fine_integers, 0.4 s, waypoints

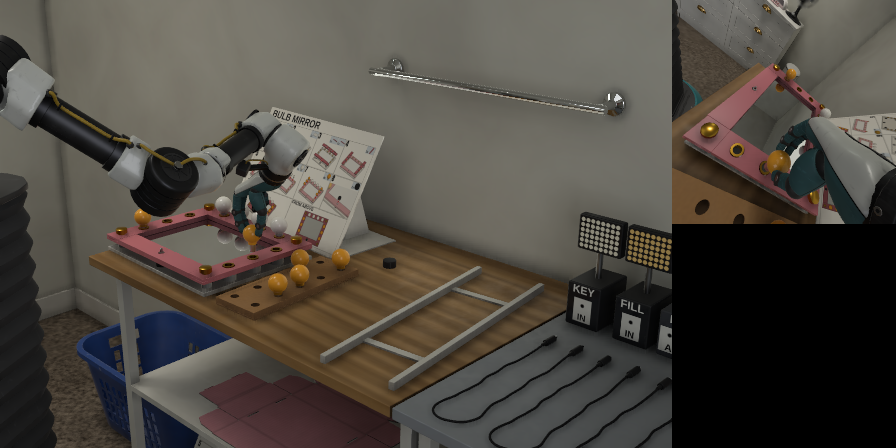R 445 -456 111, 0 1 -100, 48 88 1, 27, tips 14 26 124, 23 67 125, 6 69 126, -10 43 56, -22 42 51. Base. Camera -1273 -1165 779, 90 27 -34, 29 -96 -1
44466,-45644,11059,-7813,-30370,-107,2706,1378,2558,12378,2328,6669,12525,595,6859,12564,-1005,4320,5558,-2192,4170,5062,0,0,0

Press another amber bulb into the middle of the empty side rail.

44859,-45674,10364,-8002,-30370,-20,1246,1967,6211,10827,2064,4574,11795,546,4784,11606,-1018,4347,5542,-2118,4075,5139,-4,0,0
